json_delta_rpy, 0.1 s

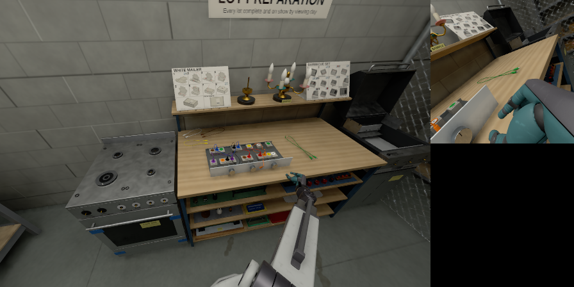R 563 -464 70, 90 19 -39, 21 -98 0, 7, tips 15 29 122, 15 66 123, 6 36 87, -8 31 78, -18 32 70. Base. Camera 37 149 826, 77 -18 -61, -23 -97 0

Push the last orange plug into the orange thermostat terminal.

{"base": {"forward": 14.3, "left": 23.0, "turn_left": 0.0}}
